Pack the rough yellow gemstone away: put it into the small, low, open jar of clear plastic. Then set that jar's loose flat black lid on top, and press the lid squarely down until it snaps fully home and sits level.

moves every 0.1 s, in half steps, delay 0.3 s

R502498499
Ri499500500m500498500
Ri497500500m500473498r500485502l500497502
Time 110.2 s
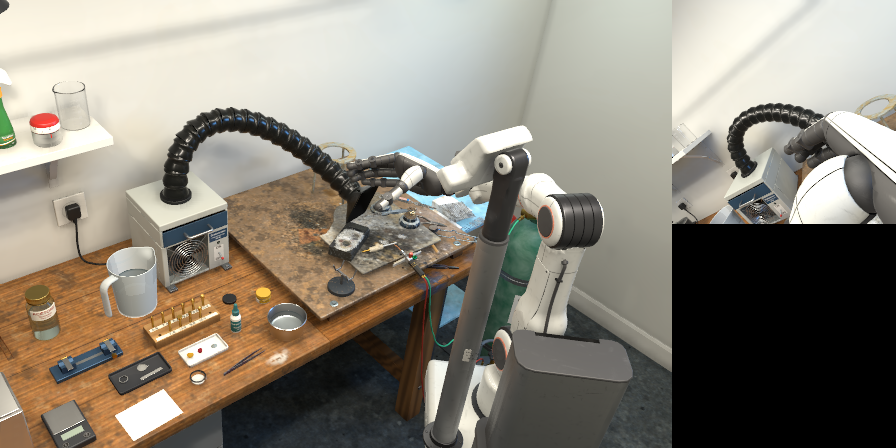C535 R532723605411527463460492591136t521485675i530648677m506649678r482650673l460647646e619673506

Ri494500500m501437479r501441491l502469509
Ri493500499m502423446r502416458l509424494
Rm503445439r503430425l510414454
Rm502478457r502470440l506446436
Rr501494471l501487452
Rm500499491r501499495l499502479
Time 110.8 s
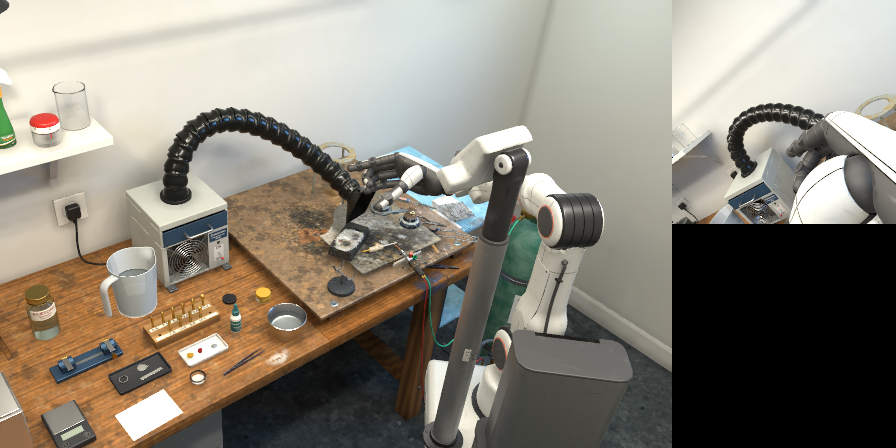C535 R532723605411527463460492591100t521484675i522644678m508566628r484562629l468569638e619673506

Ri500501500m500500494r501500493l501501491
R493502493499496496500t500506501i500496500l501500495
R479508485499492486500t500511501i500490500r500501495
R469512481500488480500t500513501i500488500
R466512477500486480500t500513500i500489499
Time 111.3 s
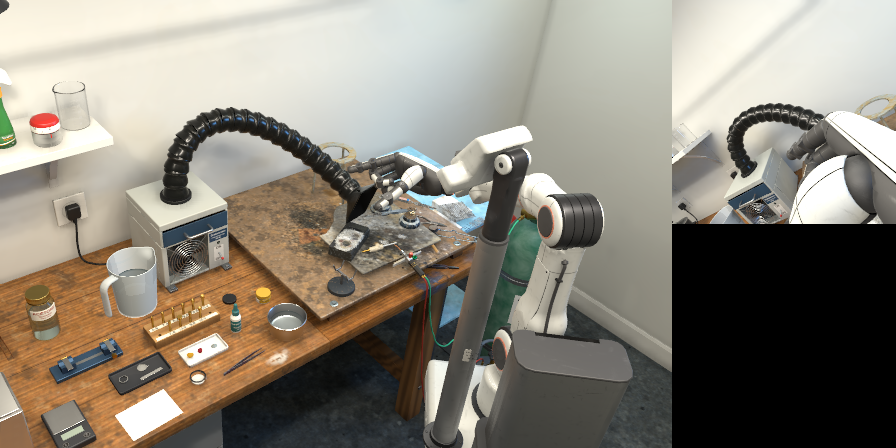C535 R531723605412528462459493591095t521486676i522642678m509562606r486557595l470555585e619673506

R465514476499486478500t500512500i500488500
R462514475501488477500t499512500i499488500
R461514474504488478500t499513500i499487499
R460514472504488478500t500512500i500488494
R460514472504488478500t501510499i501488486
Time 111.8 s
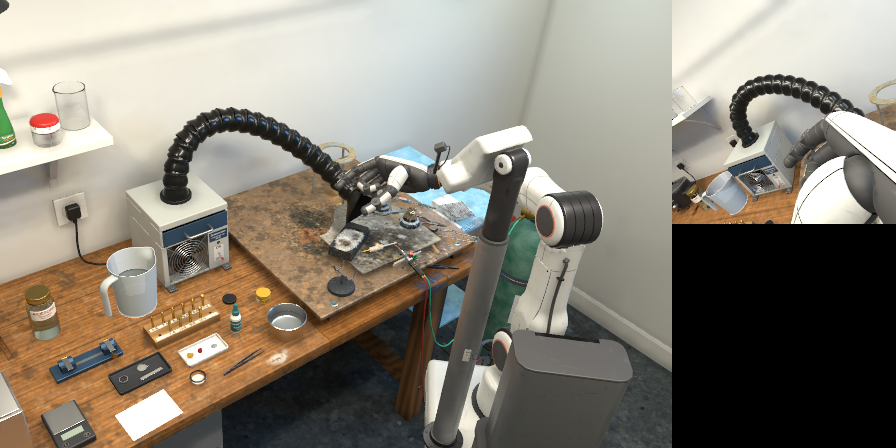C535 R522728598424544452447503585064t521507677i522622678m509562606r486557594l470555585e619673508

R457516472506486478500t501509494i502488480
R453518470506486478500t500510486i502490485
R452520468508488480500t501509484i502490493
R451520464509488481500t500503491i501490499
R447522462507488483500t501506491i501488500
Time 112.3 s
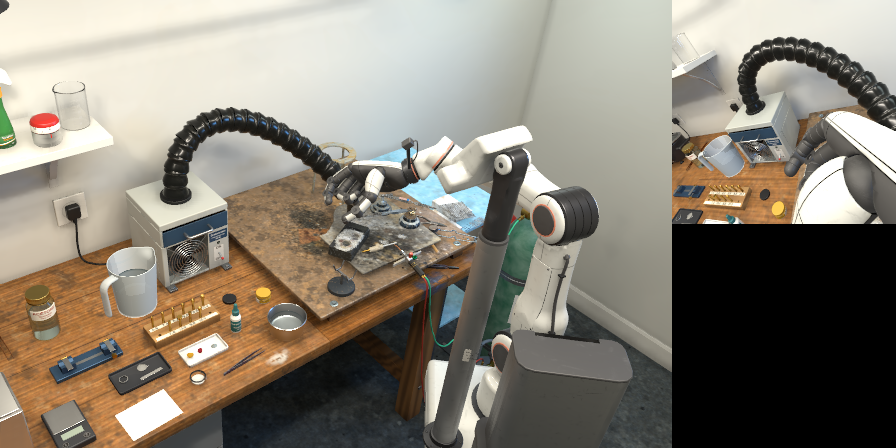C535 R511734590442561445438511578035t522525670i523600657m509562606r486557594l470555585e617673511

R445524461507488483500t501510494i501490500
R443524459508486484500t502511495i501495500
R443524459508486487500t501508499i500497500
R445524461506488488500t501507500i500498500
R446526460506488491500t500506500i500499500
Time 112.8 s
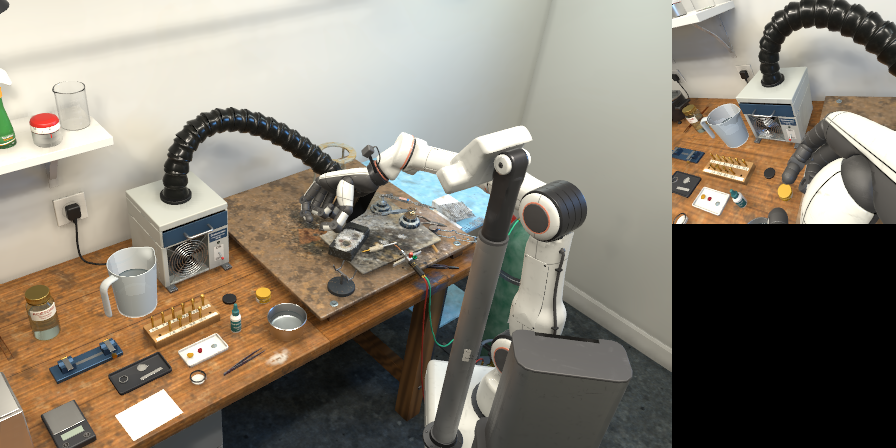C535 R497741580461573444431517571014t524538655i525586657m509562605r486557594l470555585e612673516

R446528460504488492500t500503498i501493497m500500498r500500498l501500499
R446528460503488493500t500500499i500499500m500500501r500500499l501500500
R445528461504490495500t500504500m500500501r499500500
R446530460504490495500t500504499i500497499m500501500r500500499l500500499
R446530460504490495500t501511496i502490495m500500496r500500496l500501497
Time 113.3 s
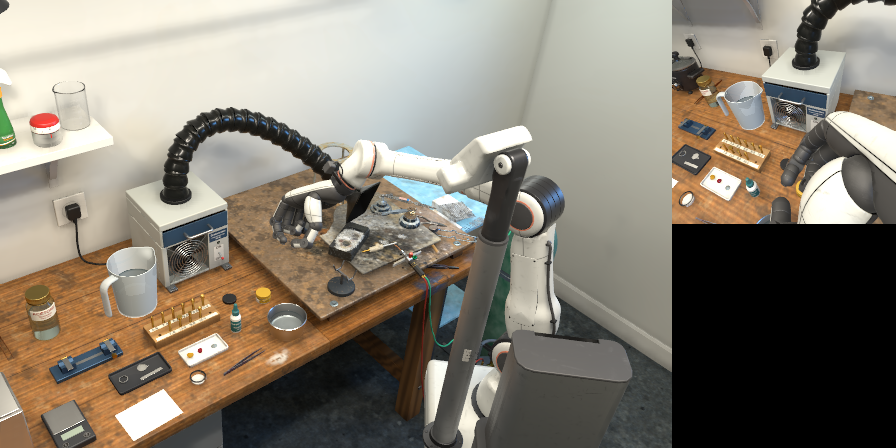C535 R482750569476579444425522562005t524545654i526582656m509562604r486557593l470555584e603675521

R447530462504490495500t500501500i500500499m500500501r500500501l500500501
R447530462504490495500t500499502i499505502m500500502r500500502
R447532462505490496500l500500502
R449534460506490498500
R449534460508492497500
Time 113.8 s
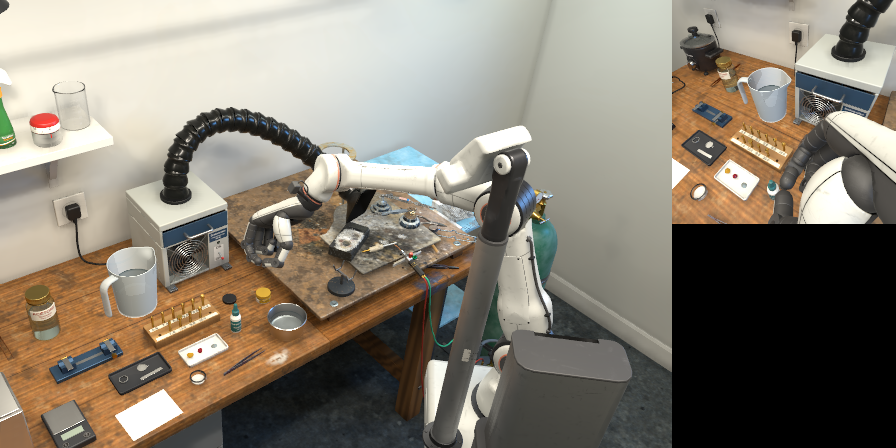C535 R466760557488583445420525554001t524550654i526583656m509562606r486557594l470555585e591679525

R448534459511492495500
R448536459514494495500
R451538459516494495500
R455538461519494496500
R456538463522494496500
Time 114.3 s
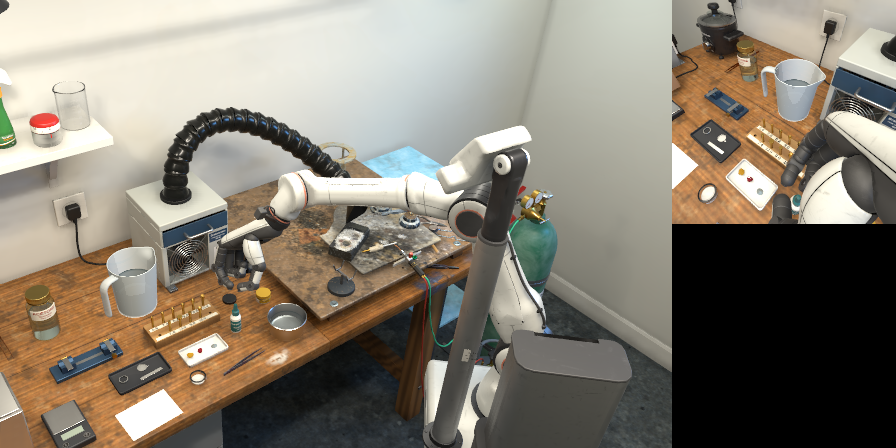C535 R452770546497588453417524550002t524549655i525584657m509562606r486557594l469556584e579684525

R460536465525496497500
R463536465526496498500
R467536467526496501500
R469536471526496501500
R470536472526494501500
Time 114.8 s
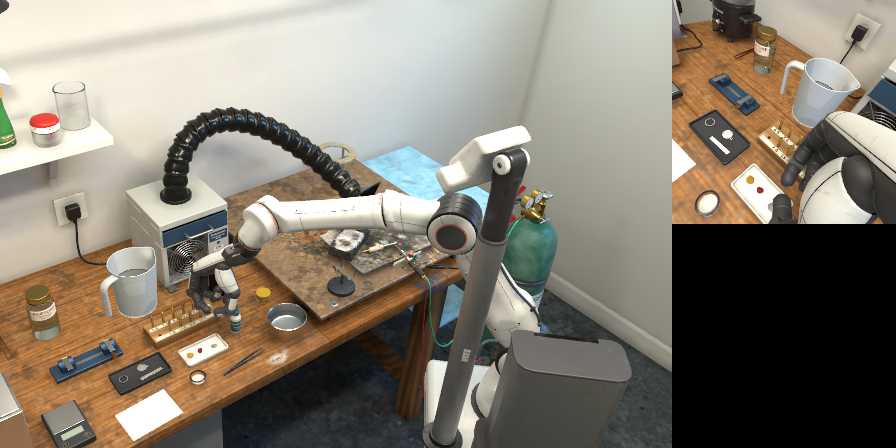C535 R440781537503596473415516549002t524549655i525584657m509562606r486557594l469556584e569690520

R469534471525494504500
R474530474521496505500
R479524478518496504500
R486518488512496503500
R494510492510496503500
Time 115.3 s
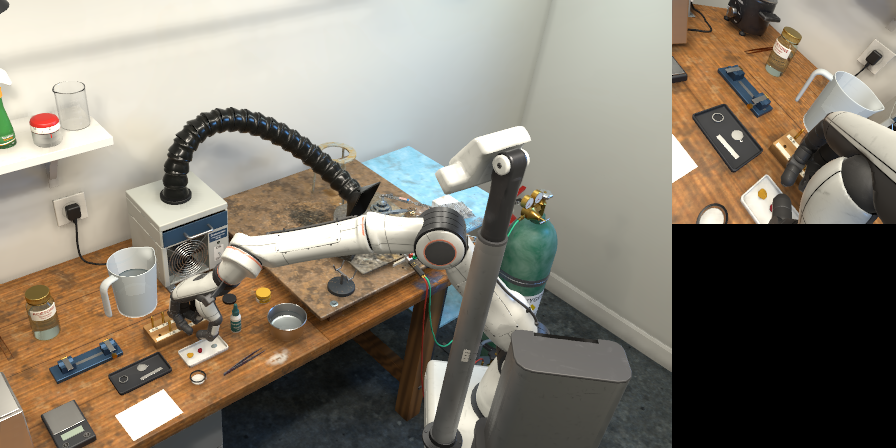C535 R433790531502600492412505548002t524549655i525584657m509562606r486557594l469556584e562694514

hold
R502500499
hold
hold
hold
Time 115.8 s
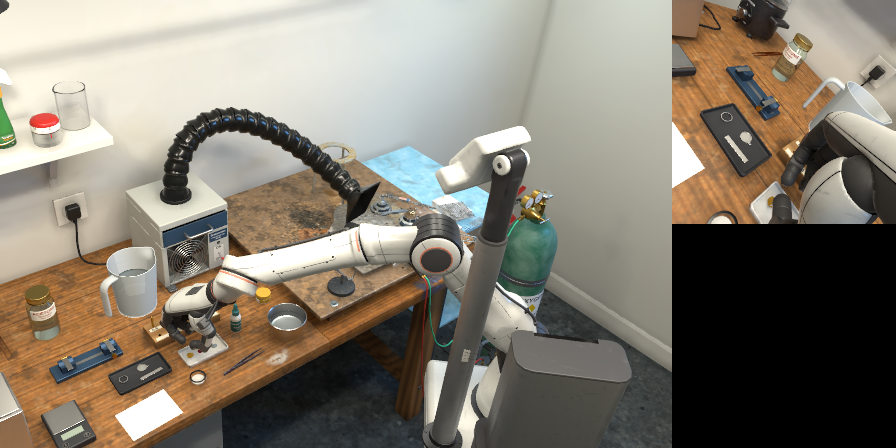C535 R430793530500600500411500546002t524549655i525584657m509562606r486557594l469556584e560695512

hold
R503496500
R504496502
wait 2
R503500500
R502516506
R502534513
R501540514
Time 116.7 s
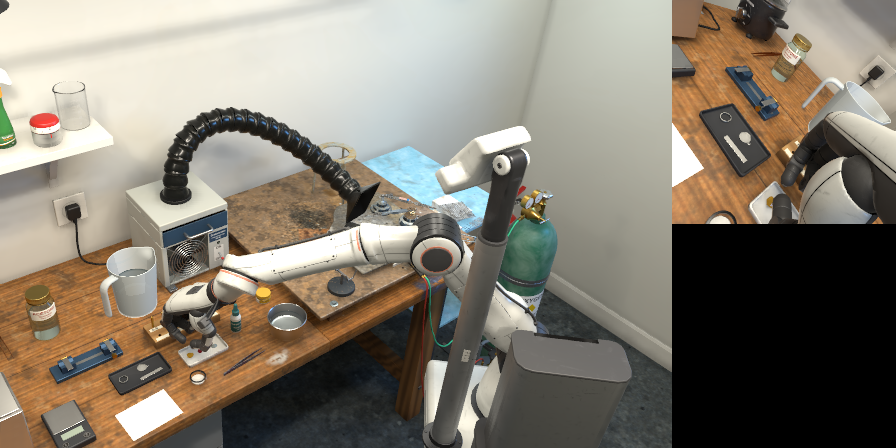C535 R430793530500600500411500546002t524549655i525584657m509562606r486557594l469556584e561695512

R501532512
R503526508
R504524505
R503518500
R503512500
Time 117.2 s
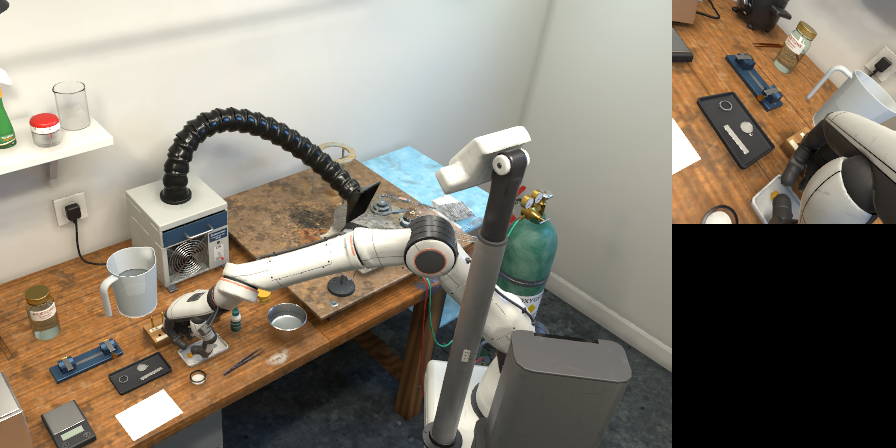C535 R430802533500600500411501545002t524549655i525584657m509562606r486557594l469556584e558698513

R503506500
hold
hold
Rt500504500i500498501
Rt500507500i500496501
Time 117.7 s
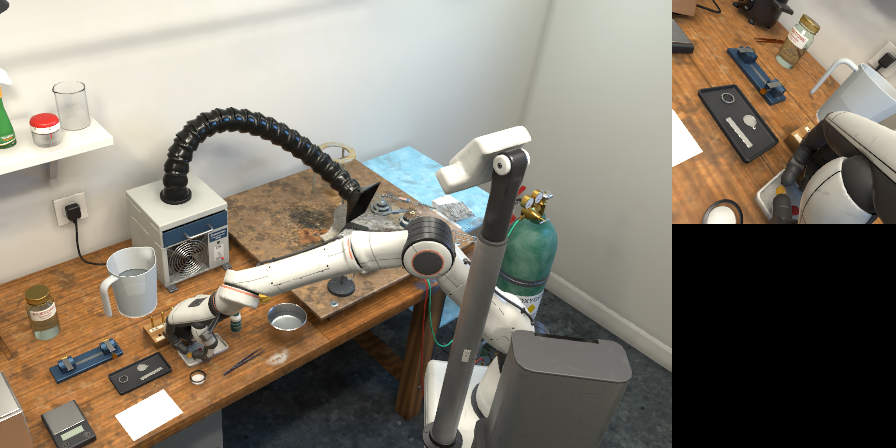C535 R430805533500600500411500545002t524549655i526583656m509562606r486557594l469556584e557698513

hold
Rt500504500i501495500
Rt500501498i500498499m500500499r500500499
Rt501503497i501497498m500500496r500500496l501500496
Rm500499495
Rt501505498i500497499m500500495r500500496l501501496
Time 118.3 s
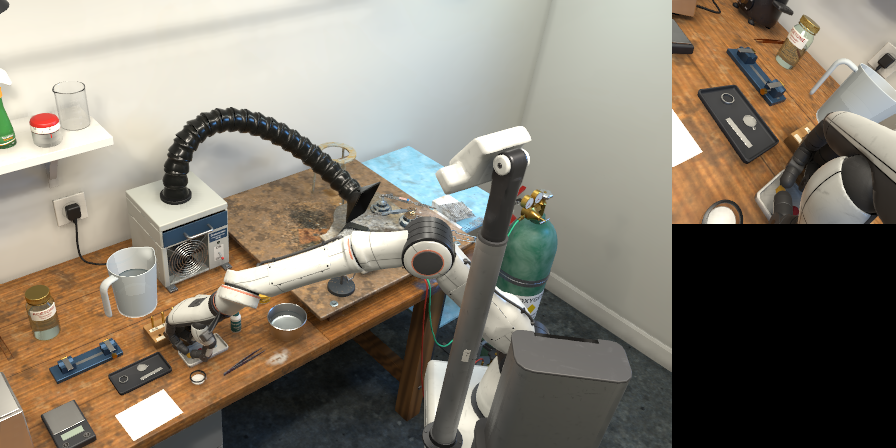C535 R430805533500600500411500545000t524554656i526581657m509562605r486557594l469556584e557698513

Rm500500495r500500496l501501496
hold
Rm500500496r500501496l500501497
Rm500500496r500501496l500501497
R503498500
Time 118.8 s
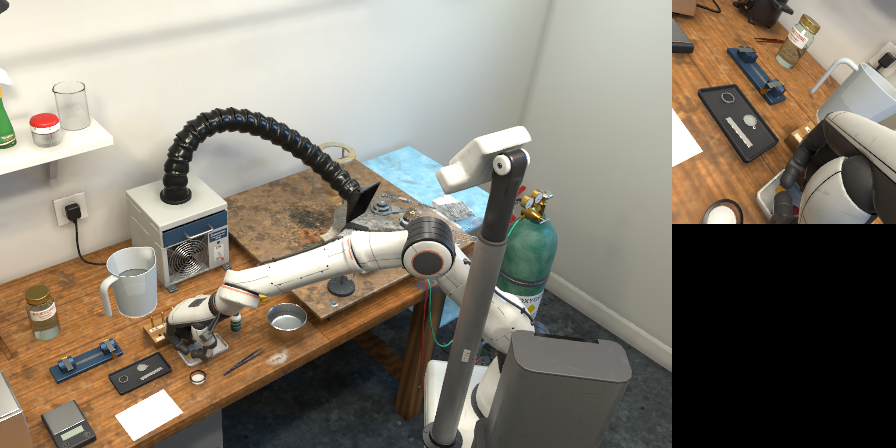C535 R430805533500600500411500545000t524553655i526580656m509562598r486557587l470557578e557698513

R503494500m500501497r499501497l500501498
R503482500500502500500
R503466498m500501498r499502499
R505448489500506500500
R511438477500510500500
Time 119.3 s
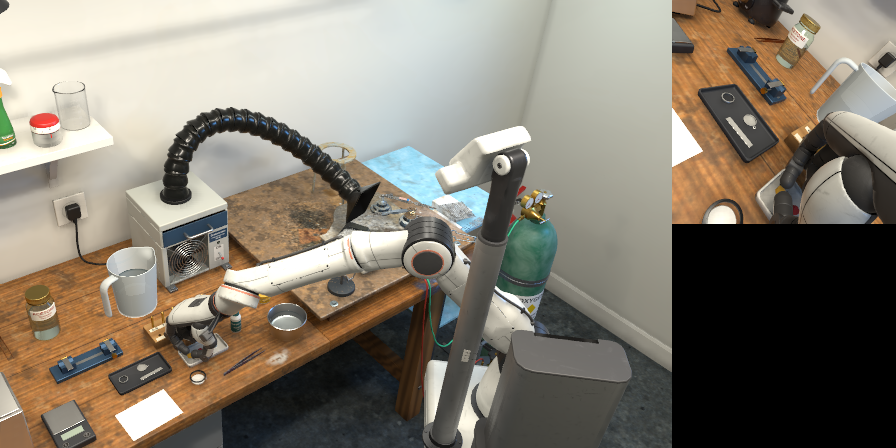C535 R431804533500600500411500546000t524553655i526580656m509562593r486558583l469558575e557698513

R522450452500512500500
R531474433500512500500
R529500434502510499500
R524514448500508497500
R515518467499508498500
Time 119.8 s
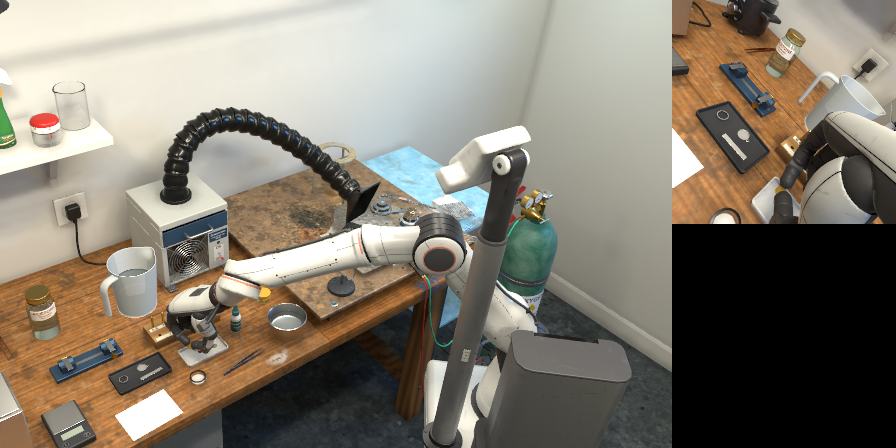C535 R434792525499600500415500553000t524553655i526580656m509563591r485559582l469559574e564692508

R510516483
R505512494499502498500
R505506496500502500500
hold
R502498499500500500500
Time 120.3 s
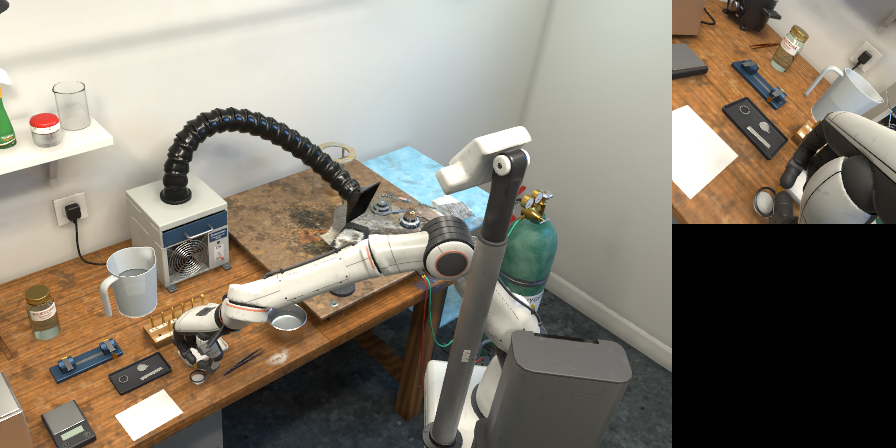C535 R438796515500600500419500558000t524553655i526580656m509563591r485559582l469559574e564692505

R501498502
hold
R501500502t502506497r500501499
R501508502t502509496i501494498
R500518503i501493497m500501499r500501498l500500499
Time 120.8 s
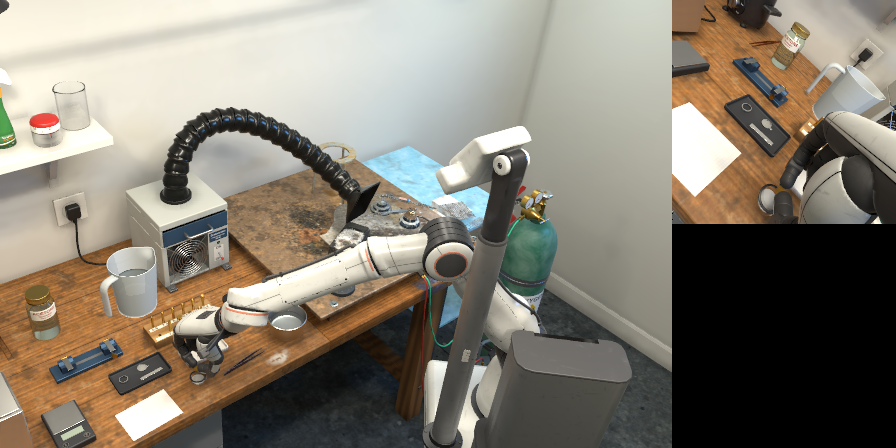C535 R438796515500600500419500559000t524553655i526580656m509563591r485559582l469559574e564692504

R500518503t501507496i501494497m500501498r500501498l500500498
R501512502t501504498i501496498l500500499
R503506500t500501499i500498499m500499500r500500501l500500501
Rt500499500i500501500m500499502
R503498500t500498500
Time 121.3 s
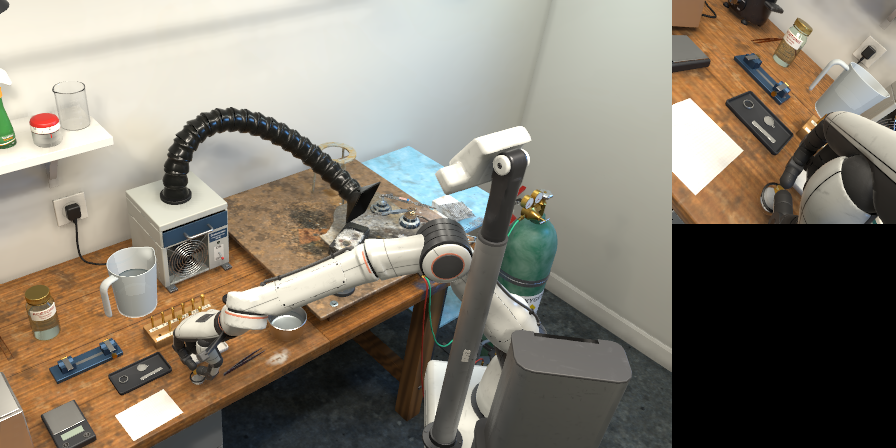C535 R438800515500600500419500559000t525554655i526581657m509564590r486561580l469559573e563693504

Rt500498500i500503500m500500501
Rt500497500i499503500m500500501l501500501
Rt500496500i500503500m500499507r500498506l501500502
Rm500499510r500499505l502497505
Ri500501499m500500504r500500505l501497505
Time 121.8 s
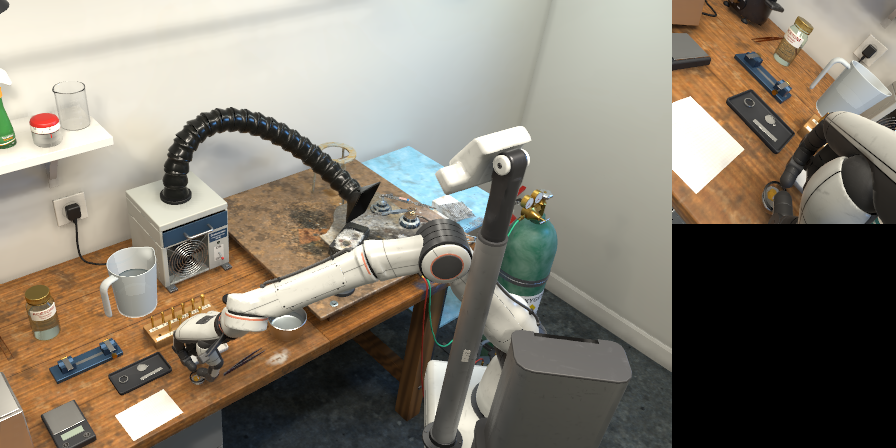C535 R438800515500600500419500559000t524552655i525583657m509563592r486560582l468559574e563693504

Rm500500503r500500503l501498505
Rm500500503r500500503
Rm500499505r500500503l500500502
Ri500499500m499500503r500500503l500500503
Rm499500503r500499502
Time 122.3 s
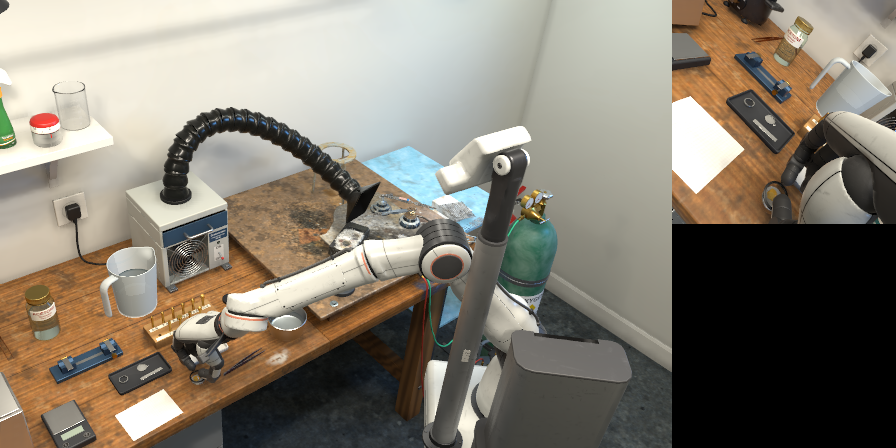C535 R438800515500600500419500559003t524549655i525585657m509562601r486559589l470556581e563693504

Rr500499502l501500502
R503494500t500497500i500503500
R502476503498500501500t500491500i499508500r500499502
R505454506498500504500t499486501i498513500
R507428517494500509500t499488502i498511500
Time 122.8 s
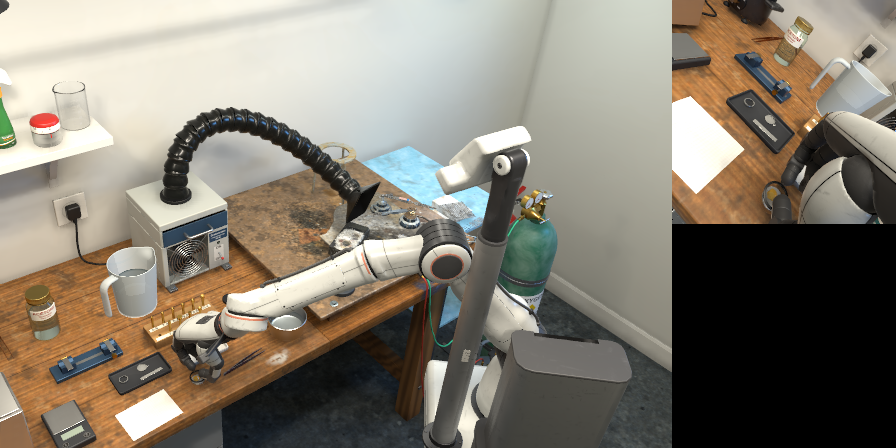C535 R438800515500600500419500559004t524548655i525586657m509561605r486558593l470556584e563693504

R509414530492500513500t499493501
R512422558492500516500t500498499
R518444583490500517500
R521468601488500518500
R520482606490500517500
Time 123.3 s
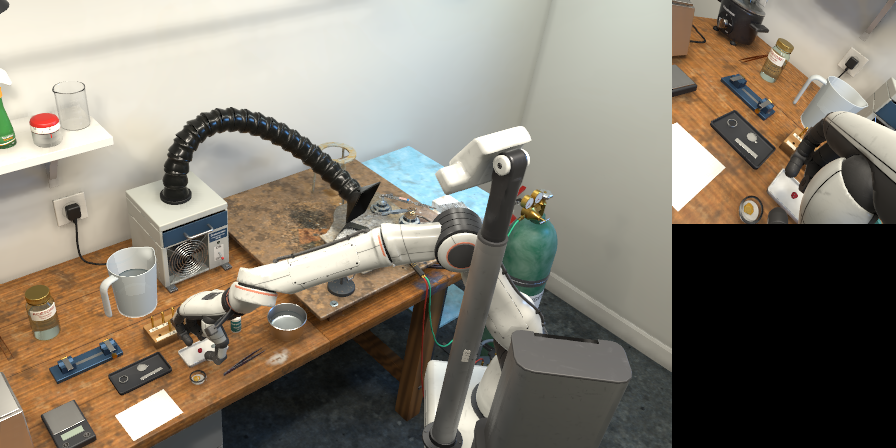C535 R439781524489599494419495559025t523534655i523599657m508561605r486557594l470556584e573686508

R520490606492500513500
R519494605494500509500
R516498604500502503500
R516504604505502494500
R514508601509500489500
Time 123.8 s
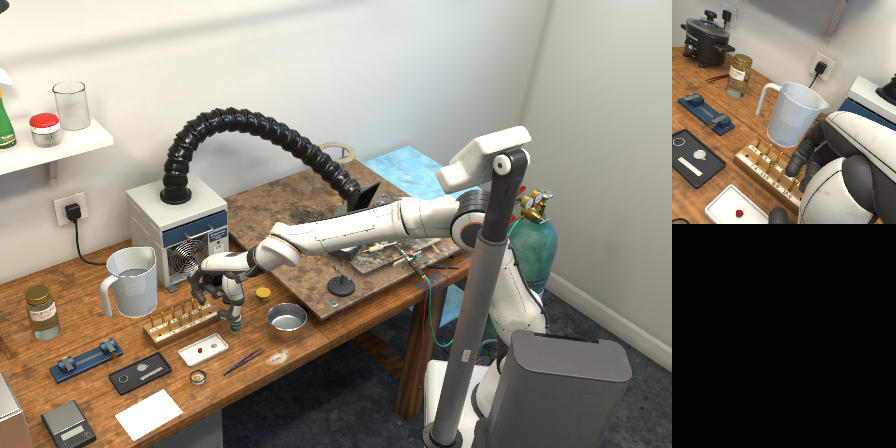C535 R443777549478597486420490559025t524534655i523599657m508561605r486557594l470556584e580682518

R514516598512500486500
R511532591512502486500
R511548581512502486500
R508562556511502487500
R503564532509500489500
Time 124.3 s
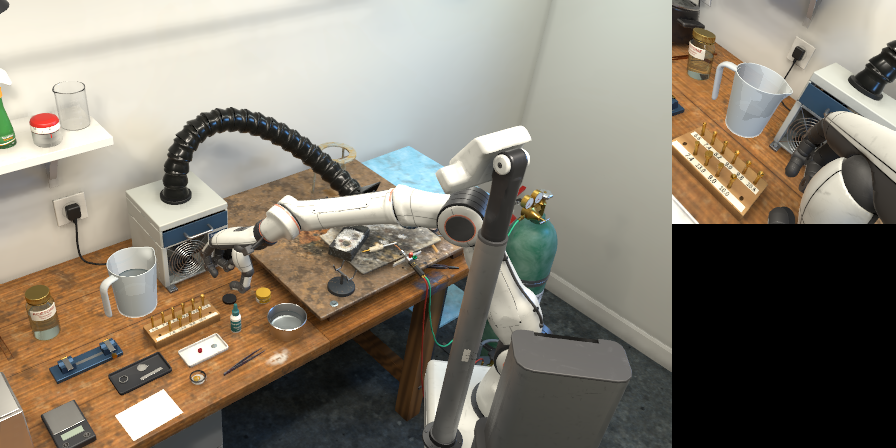C535 R446782577487599493419494559025t524534655i523599657m508562605r486557594l470556584e574687527

R501552514509500491500
R500532507506500495500
R503516500505500496500
R502508499
R502502499
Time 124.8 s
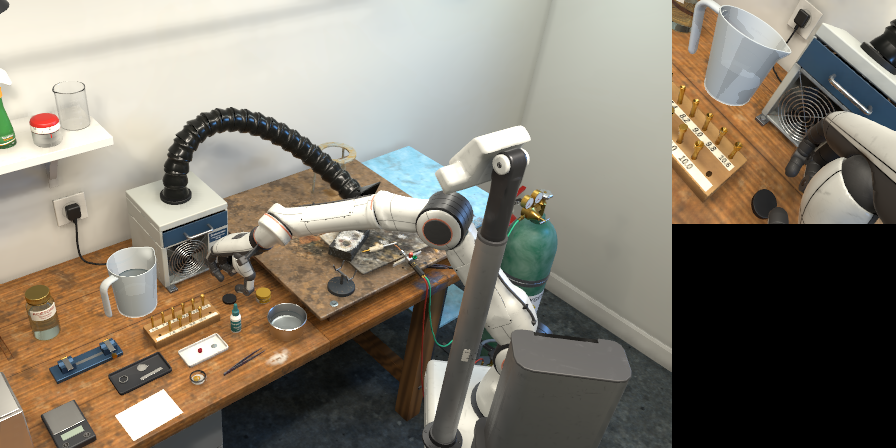C535 R447797587497600500419497559025t524534655i523599657m508562605r486557594l470556584e567694531

hold
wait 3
R500498497
hold
hold
hold
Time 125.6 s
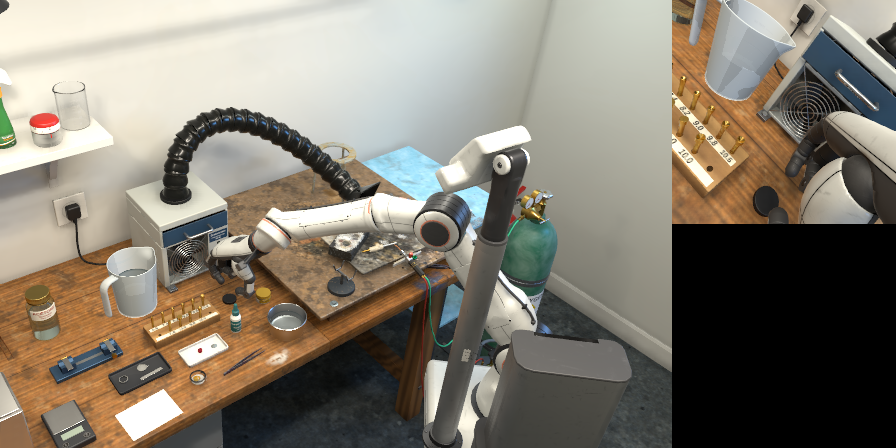C535 R447798586498600501419497559025t524534655i523599657m508562605r486557594l470556584e566694531

R502514496
R501530494
R502534496
R502526499
R502516499
R502510499
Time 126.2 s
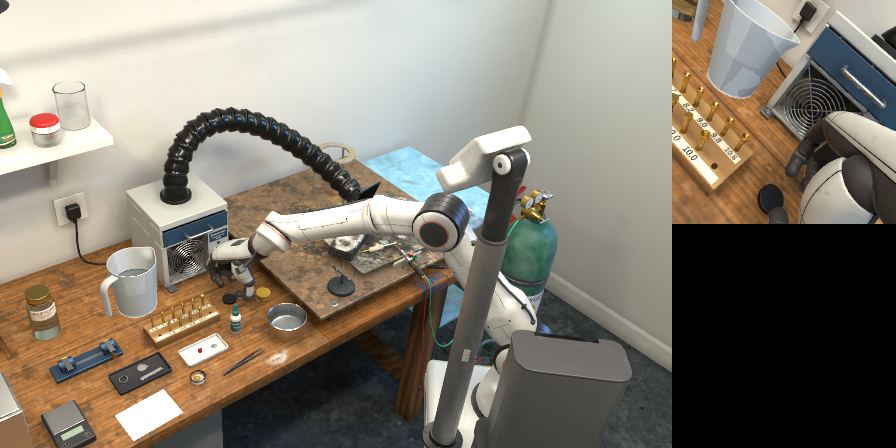C535 R447803586498600501419498558025t524534655i523599657m508562605r486557594l470556584e564696532

hold
hold
Rt501505500i501497500
Rt501507500i501495500
Ri501495500
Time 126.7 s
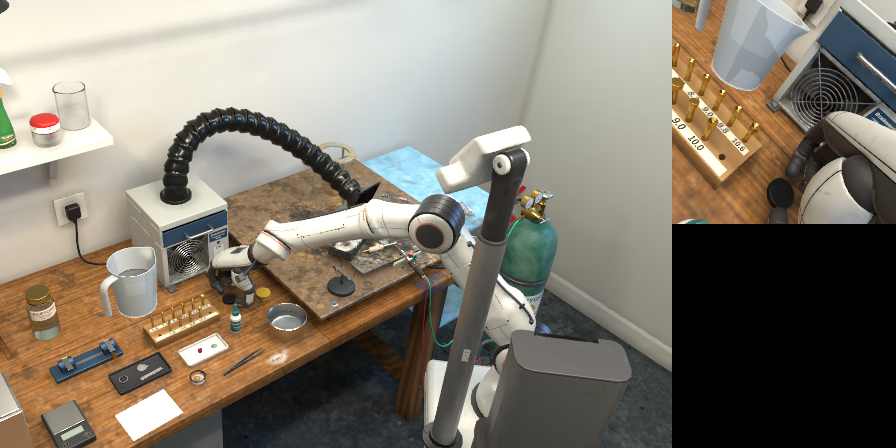C535 R447806586498600501419497559025t524534655i523599657m508562605r486557594l470556584e564697532

Ri500495500
Ri500495500
Rt500501500i501495500
Rt499498500i500498499
Rt500501499i501497498m500500498r500500498l500500498
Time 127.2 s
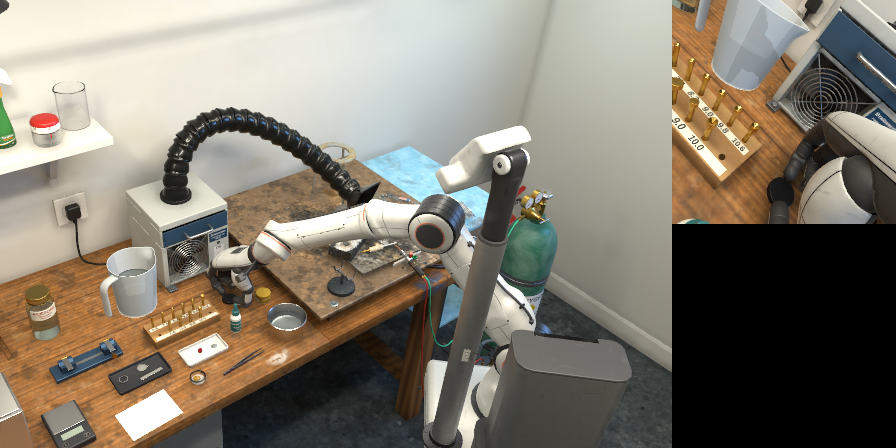C535 R447806586498600501419497559015t524540655i524593657m508561605r486557594l470556584e564697532

Rm500500496r500500496l500500496
Rt500504499i500496499m501500495r500500496
Ri500495499m501500495r500500496l501501496
Rt500505499m500500495r500500496l501501497
Rt501506498i501494498m500500496r500500496l501501497
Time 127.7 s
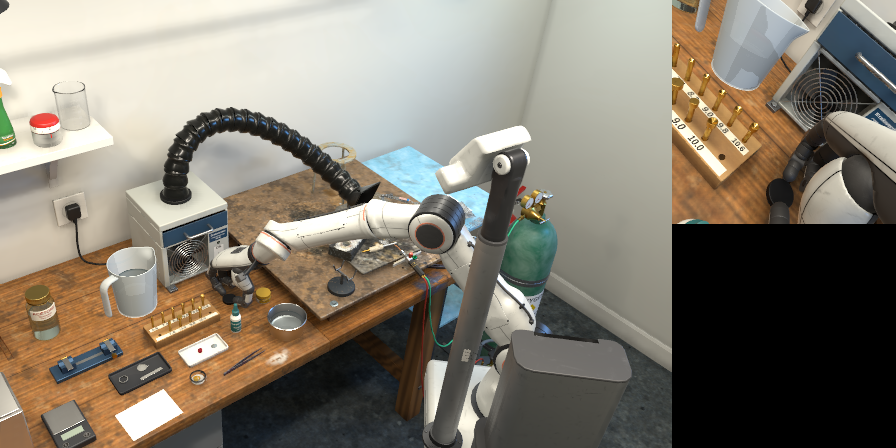C535 R447806586498600501419497559015t524540655i525591656m509561600r486557590l470556581e564697532

R502498499t501507498i501493498m500500496r500501496l500501497
R502484499t501508497i501493497m500500496r500501496l500501497
R502462499498500504500
R501432494496500508500m500501497r499501497l500501497
R503412488494500509500
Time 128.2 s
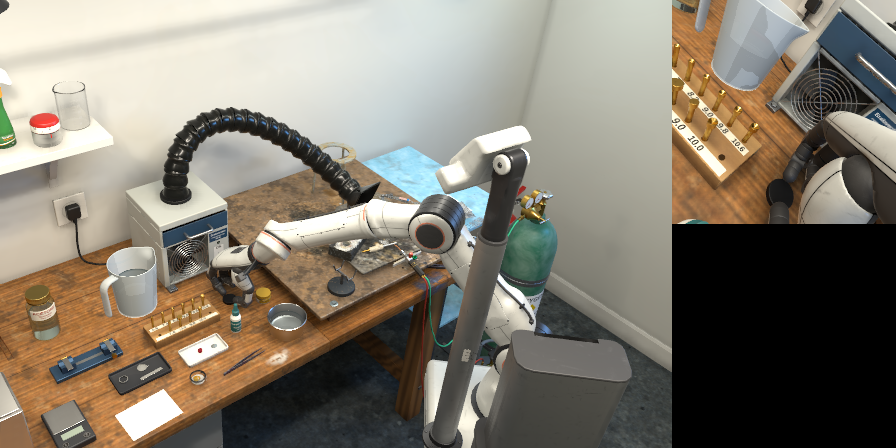C535 R447805585498600501419498559015t524540655i524591657m509562594r486558584l470558576e564696532

R502406469491500511500i501492497m500501497r499501497l500501498
R498414450489500513500
R493436426489500515500m500501498r500502498
R492460407489500515500
R491480398489500513500
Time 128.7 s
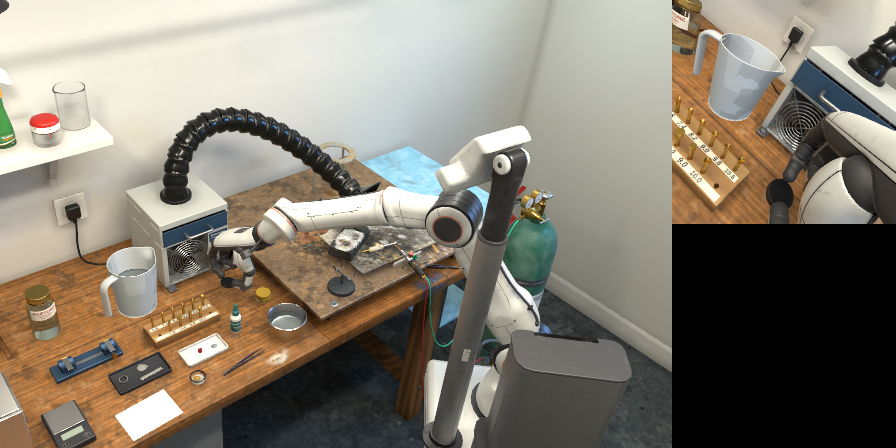C535 R446783579488599495420493559016t524540655i524591657m509563590r485559580l469559573e573688527

R488490395491500511500
R487496393496498505500
R487500391500498497500
R485504390504500492500
R485512390508500487500
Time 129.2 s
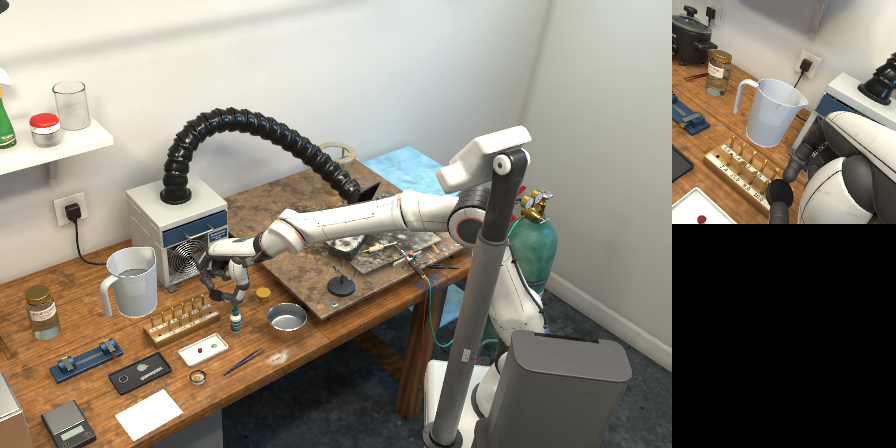C535 R443777551477597488421489560016t524540655i524591657m509564589r486560580l469559573e580682518

R484522393511500485500
R484532403511500485500
R488548422509500486500
R492558449506500488500
R496552471506500491500
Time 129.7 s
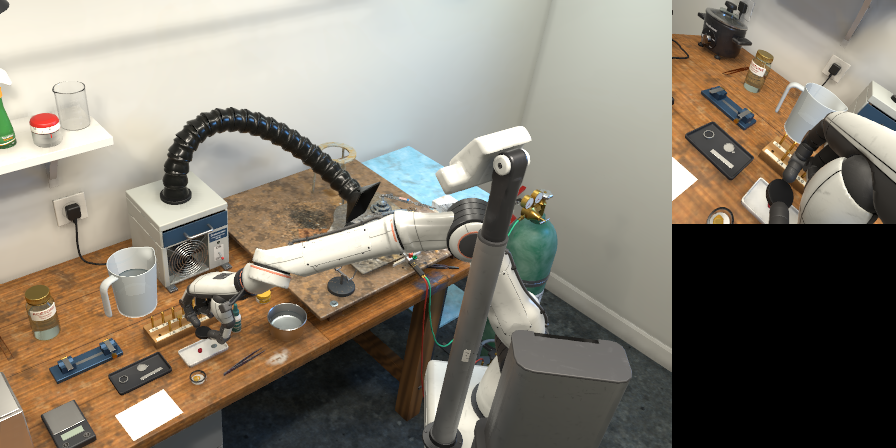C535 R439782523488599497420493559016t524540655i524591657m509564589r486560580l469559573e574685508

R498534487504500495500
R501516494502498496500
R502508499
hold
R503498500
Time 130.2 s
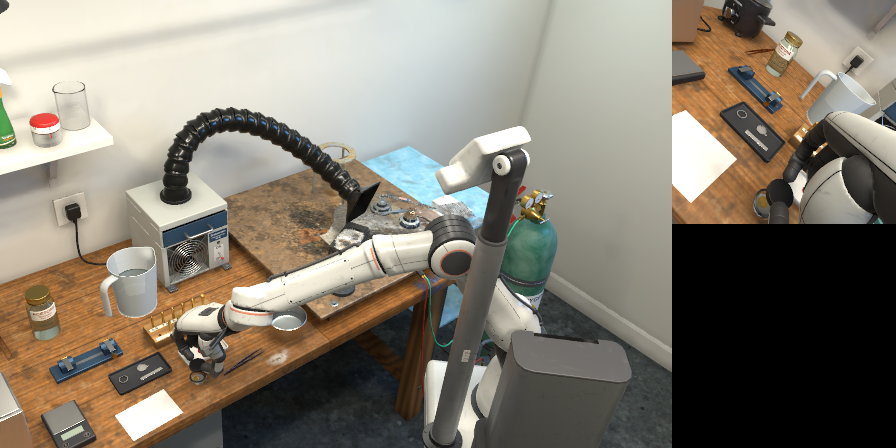C535 R438794515497600502419496559016t524540655i524591657m509564589r486560580l469559573e566690504

R503498500
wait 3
R502498503t499507497r500501499
hold
R502498503
hold
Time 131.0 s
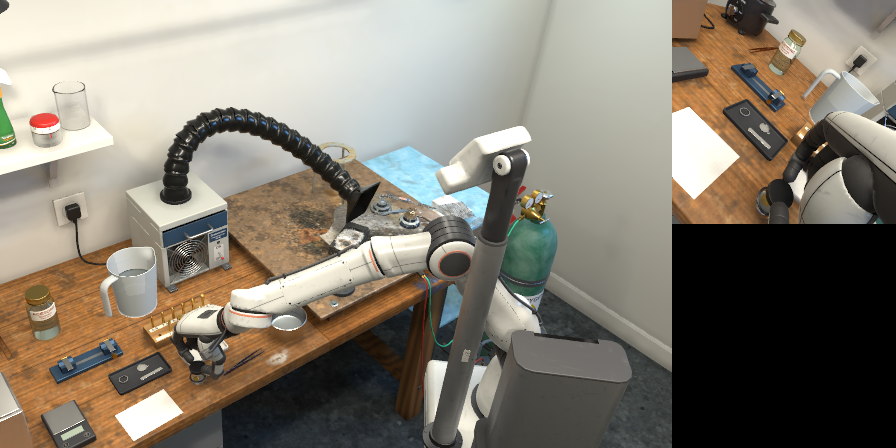C535 R438794515497600502419496559016t524540655i524590657m509564589r486560580l469559573e566691504

hold
hold
R501508502500500503500
R500520503496500505500
R500522503
R501516502498500504500
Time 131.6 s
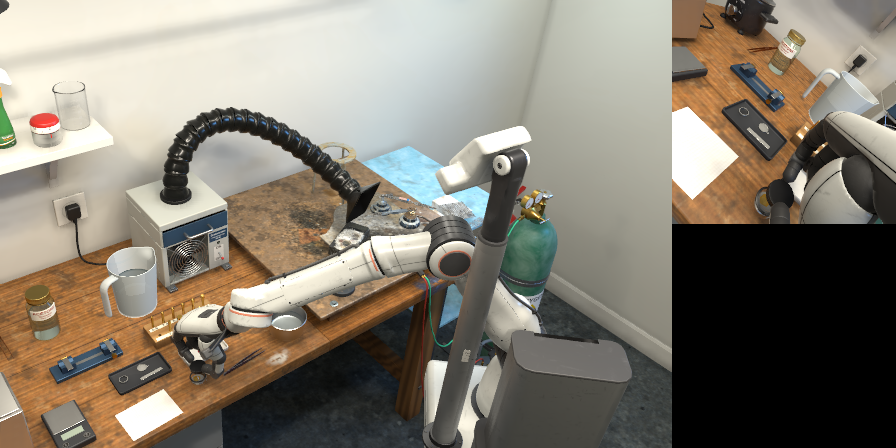C535 R438795515496600502419496559016t523539655i524590657m509564589r486561579l469559572e566691504

R502512499
R503510500
hold
hold
hold
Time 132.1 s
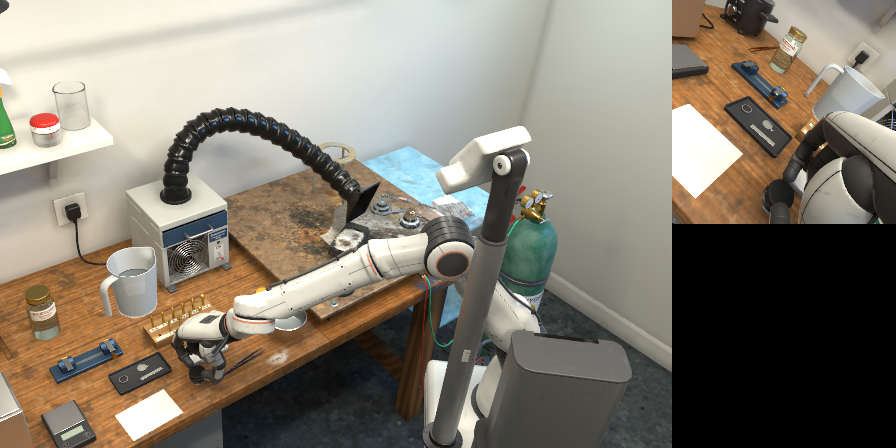C535 R438800515493600500419495559016t523539655i524590657m509564589r486561579l469559572e565691504

R500504500502502496500t501512496i502488494m500500501r499500501
R500508500504502492500t502516495i503485493
R502512499503500493500
R504516499i503484493r500501499
R506520501m500500499
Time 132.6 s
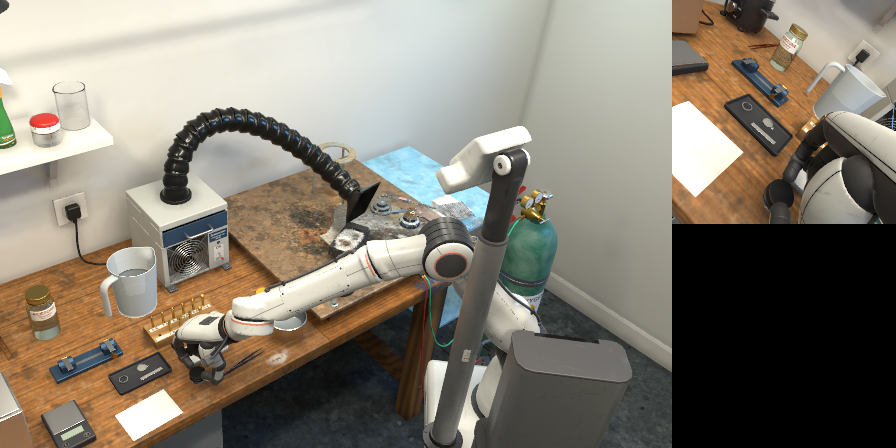C535 R437800515497600502420496559016t523539655i525590657m509564590r485561580l469559573e563692504

R506524501
R507526500
R507530500
hold
R507530500
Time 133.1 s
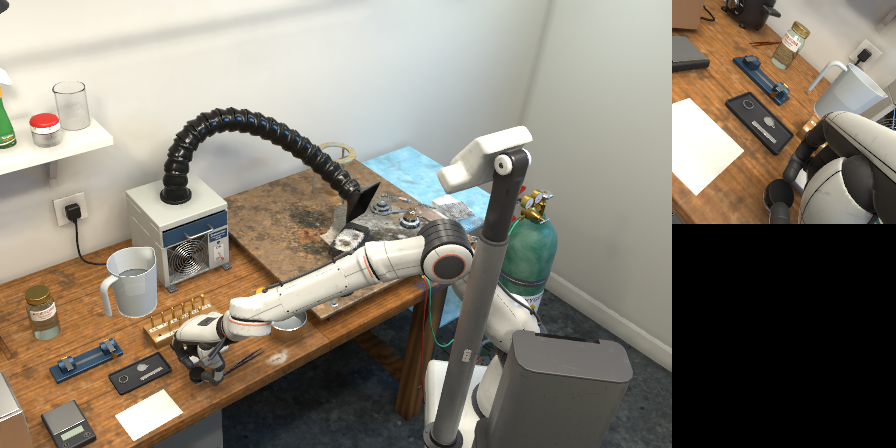C535 R438801515496600502419496559016t524539654i525591656m509564589r486561580l469559573e563693504

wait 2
R506516501t502515496i503486495
R503506500t502514496i502487495
R503500500
R502496499t501513496
R503492500i502488495
R503490500
